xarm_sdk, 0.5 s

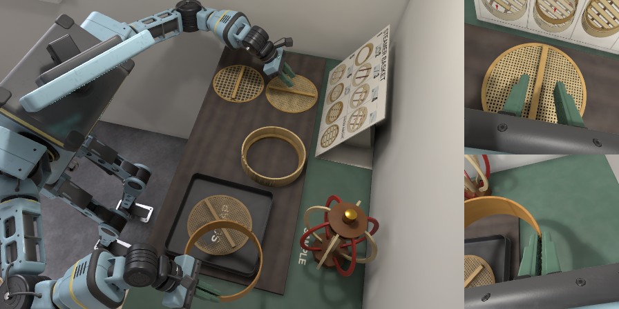R 678 -379 163, 74 10 -67, 13 -99 0, 4. L 668 449 84, 67 6 -74, 8 -100 -1, 36. Base. Camera 795 -594 1139, -18 52 -83, 95 32 0
right.set_servo_cartesian([677.7, -379.5, 163.2, 179.9, -48.3, 7.6])
right.set_gripper_position(30)
left.set_servo_cartesian([667.9, 448.8, 84.1, -179.3, -42.1, 4.2])
left.set_gripper_position(275)
base.move(0.0, 0.0, 0.0)

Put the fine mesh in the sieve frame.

right.set_servo_cartesian([677.5, -379.3, 163.7, 180.2, -48.3, 7.4])
right.set_gripper_position(3)
left.set_servo_cartesian([676.6, 448.7, 36.2, -179.2, -42.1, 4.4])
